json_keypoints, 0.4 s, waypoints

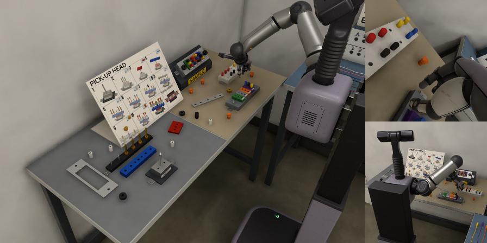R 453 -335 932, 0 0 -100, -9 -100 0, 10, tips 12 24 104, 13 55 106, 5 36 62, -8 34 55. Base. Camera -48 1015 1833, 40 -64 -65, -85 -53 0
{"arm": {"points": [453.4, -335.0, 1052.3, 454.7, -320.2, 932.3, 452.0, -349.7, 932.3], "thumb": [11.8, 23.6, 104.1], "index": [13.1, 55.3, 105.6], "middle": [5.3, 36.3, 62.0], "ring": [-8.2, 33.9, 55.0]}, "base": [0.0, 0.0, 0.000]}

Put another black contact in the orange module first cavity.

{"arm": {"points": [524.0, -379.0, 1039.2, 525.5, -364.1, 919.2, 522.8, -393.9, 919.2], "thumb": [11.6, 23.5, 104.1], "index": [12.9, 55.1, 105.6], "middle": [5.3, 37.0, 61.7], "ring": [-8.2, 34.1, 54.7]}, "base": [-0.1, -0.1, 0.000]}
